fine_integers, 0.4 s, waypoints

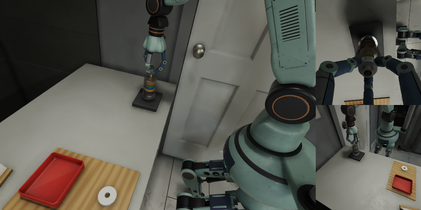R 425 -175 181, 0 1 -100, -79 62 0, 26, tips 0 -22 146, 18 11 146, -18 11 146. Base. Camera 282 487 521, 11 -78 -62, -96 -23 13
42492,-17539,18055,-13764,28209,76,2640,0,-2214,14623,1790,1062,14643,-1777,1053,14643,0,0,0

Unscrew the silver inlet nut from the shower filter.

42562,-17581,18097,-10904,29429,85,3307,0,-2658,14650,2131,1262,14695,-2148,1255,14682,-18,-1,-1
